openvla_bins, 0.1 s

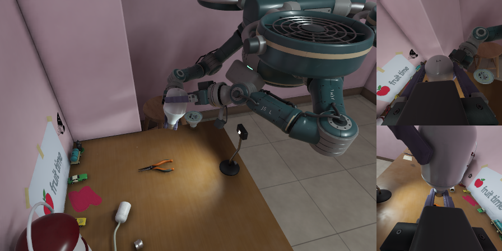R -59 -1 834, -5 81 -59, -97 -17 -15, 20. L -36 -88 783, -77 -2 63, 62 -25 75, 68. Camera 678, 0 -77 -64

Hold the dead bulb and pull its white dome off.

128 128 128 128 128 128 1 129 125 127 128 128 128 186
